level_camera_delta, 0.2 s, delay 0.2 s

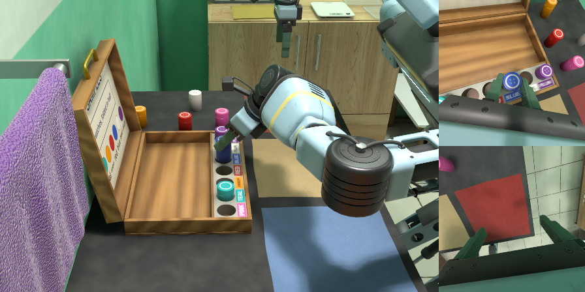R 179 507 1364, 0 100 0, -2 0 100, 110. L 13 593 984, -54 79 29, 46 0 89, 35. Base. Camera 680, 0 53 85, 100 0 0

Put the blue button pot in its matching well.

R500500500 L500509500500500500494 B500500500
